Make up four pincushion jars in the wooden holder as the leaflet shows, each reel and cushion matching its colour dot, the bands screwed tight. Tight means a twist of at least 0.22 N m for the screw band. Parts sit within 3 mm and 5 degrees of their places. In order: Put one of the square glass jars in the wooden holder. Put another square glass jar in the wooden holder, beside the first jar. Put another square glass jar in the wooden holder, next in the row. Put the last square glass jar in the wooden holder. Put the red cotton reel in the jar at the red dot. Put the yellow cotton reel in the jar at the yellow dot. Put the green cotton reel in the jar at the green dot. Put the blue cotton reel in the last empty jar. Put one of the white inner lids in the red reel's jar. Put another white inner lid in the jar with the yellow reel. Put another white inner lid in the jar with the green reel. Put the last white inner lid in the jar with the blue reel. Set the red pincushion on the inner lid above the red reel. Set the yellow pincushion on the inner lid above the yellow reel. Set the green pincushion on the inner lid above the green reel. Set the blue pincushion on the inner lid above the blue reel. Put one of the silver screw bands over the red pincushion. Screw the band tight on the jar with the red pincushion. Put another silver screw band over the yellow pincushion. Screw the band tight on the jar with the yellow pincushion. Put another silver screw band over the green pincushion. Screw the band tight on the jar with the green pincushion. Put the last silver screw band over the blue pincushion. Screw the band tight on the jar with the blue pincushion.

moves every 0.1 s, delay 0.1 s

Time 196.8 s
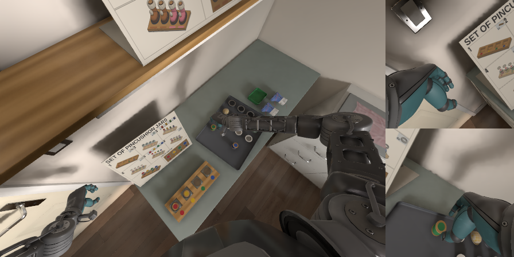C569 R540696332501600500443500582029t515516624i515578625m507543574r490540566e622594283 L392664233500600500558500418029t515475624i524431625m506431626r490460566e378537180 E481569

R499519499500500501500
R500519500
R500515500
R499510500
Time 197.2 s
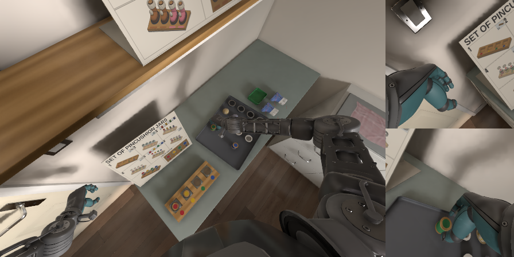C569 R540704332500600500443500582029t515516624i515578625m507543574r490540566e620599283 L392664233500600500558500418029t515475624i524431625m506431626r490460566e378537180 E481569

hold
hold
hold
Rt500504500i500495500
hold
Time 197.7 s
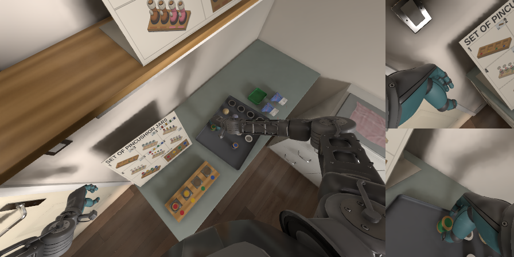C568 R540706332500600500443500582029t515516624i515578625m507543574r490540566e619600283 L392664233500600500558500418029t515475624i524431625m506431626r490460566e378537180 E481569

Rt500504500i500495500
Rt500504500i500495500
Rt500504500i500495500
Rt500504500i500495500
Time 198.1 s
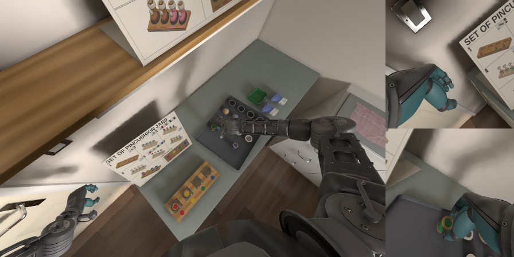C569 R540706332500600500443500582022t515521624i515572625m507543574r490540566e619600283 L392664233500600500558500418029t515475624i524431625m506431626r490460566e378537180 E481569

Rt500502499i500497499
Rt500507498i501492498m500500499r500500499
Rt501513497i502487497m500500497r500500497
Rt501515497i502486497
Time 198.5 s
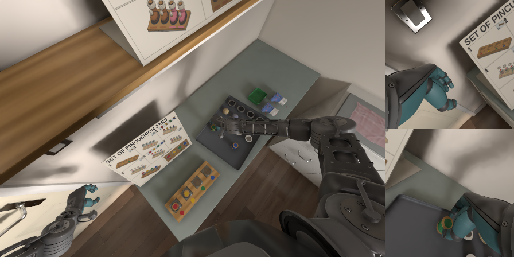C569 R540706332500600500443500582019t515522624i515569625m507543574r490540566e619600283 L392664233500600500558500418029t515475624i524431625m506431626r490460566e378537180 E481569

Rm500500497r500500497
Rm500500497r500500497
Rm500500497
Rm500500497r500501497
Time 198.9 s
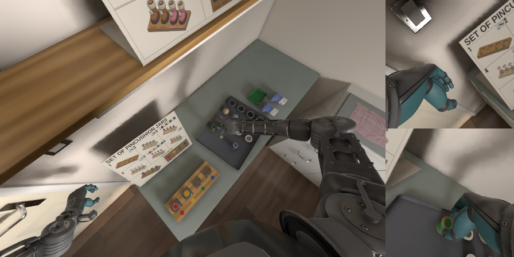C569 R540706332500600500443500582018t515523624i515568625m507543569r490540562e619600283 L392664233500600500558500418029t515475624i524431625m506431626r490460566e378537180 E481569

hold
Rm500500497r500501497
hold
hold
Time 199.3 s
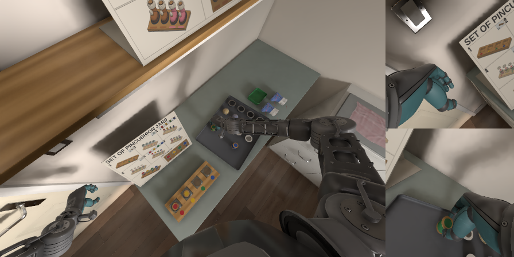C569 R540706332500600500443500582018t515523624i515568625m507543566r490542558e619600283 L392664233500600500558500418029t515475624i524431625m506431626r490460566e378537180 E481569

R499488498m500501498r500501498
R498474495
R496464486
R492461474e516481496
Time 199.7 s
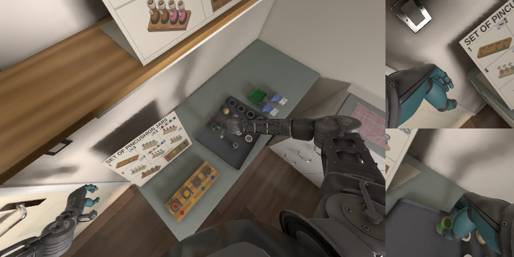C569 R539700331500600500443500582018t515523624i515568625m507544563r490543556e621598283 L392664233500600500558500418029t515475624i524431625m506431626r490460566e378537180 E481569

R487465462
R484474455
R483484450
R482490449
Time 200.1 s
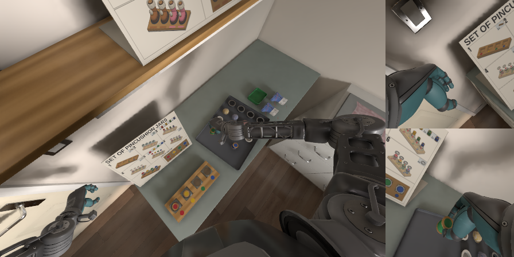C568 R534685316500600500443500582018t515523624i515568625m507544563r490543555e627592280 L392664233500600500558500418029t515475624i524431625m506431626r490460566e378537180 E481569

R482495448
R481498447e490516500
R481500446e486519501
R482500447
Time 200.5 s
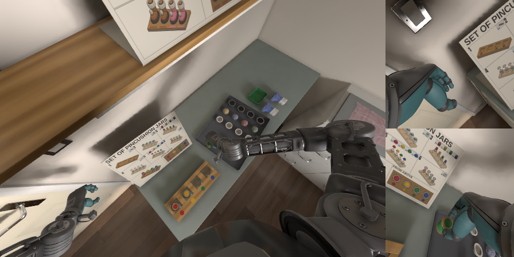C569 R526682294500600500443500582018t515523624i515568625m507544563r490543555e625598278 L392664233500600500558500418029t515475624i524431625m506431626r490460566e378537180 E481569

R482501447
R482501447
R481501447500500499500e475532494
R482502448e472533493
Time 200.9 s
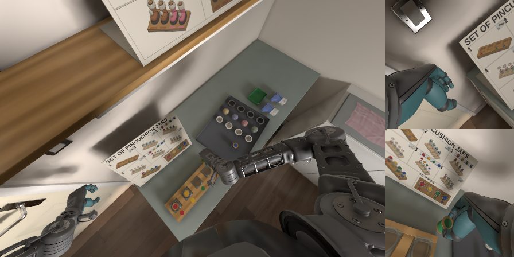C568 R518682271499600500443500582018t515523624i515568625m507544563r490543555e618610276 L392664233500600500558500418029t515475624i524431625m506431626r490460566e377537180 E481569

R483504451e472532489
R485505455e475529486
R489506466e480521488
R493507479500499500500
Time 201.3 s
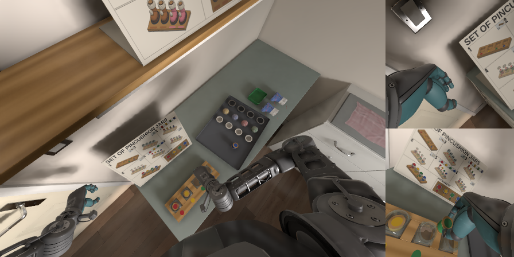C569 R511683249500600500443500582018t515523624i515568625m507544563r490543555e606623272 L392664233500600500558500418029t515475624i524431625m506431626r490460566e378537180 E481569

R497504491
R499501497
hold
hold
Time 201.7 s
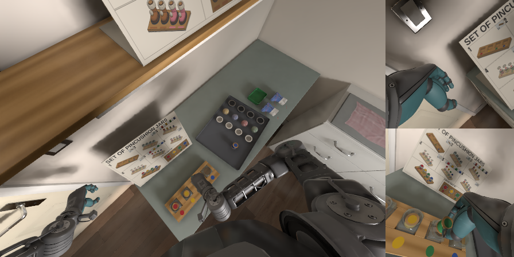C569 R509685244500600500442500582018t515523624i515568625m507544563r490543555e602627270 L392664233500600500558500418029t515475624i524431625m506431626r490460566e377537180 E481569

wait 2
R500507500
R499513500
R499514500
R500513501
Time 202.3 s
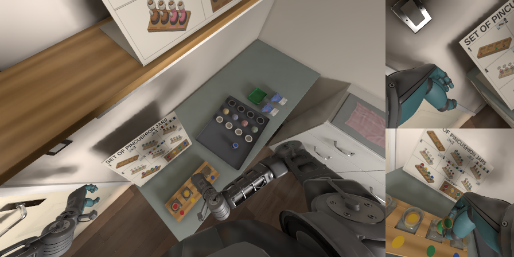C568 R509688244500600500442500582018t515523624i515568625m507544563r490543555e602627269 L392664233500600500558500418029t515475624i524431625m506431626r490460566e377537180 E481569

R500511500
R500508500
R500504500t502514497m500501499
hold
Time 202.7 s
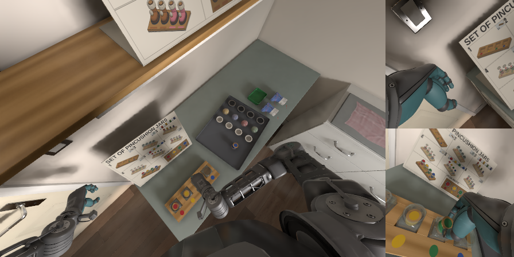C569 R508693244500600500442500582018t515523624i515568625m507544563r490543555e602628268 L392664233500600500558500418029t515475624i524431625m506431626r490460566e377537180 E481569

hold
hold
Rt501507499i501493499
Rt499500500i500499500
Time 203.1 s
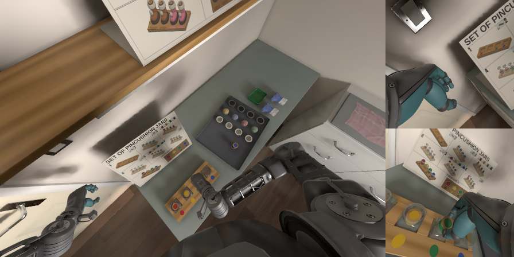C569 R508693244500600500442500582019t516523624i515568625m507545562r490543555e602628268 L392664233500600500558500418029t515475624i524431625m506431626r490460566e377537180 E481569

Rt500498500i500502500
Rt500496500i500504500
Rt500490500i500511500m500499503r500499503
Rt500479500i500522500m500498507r500499505
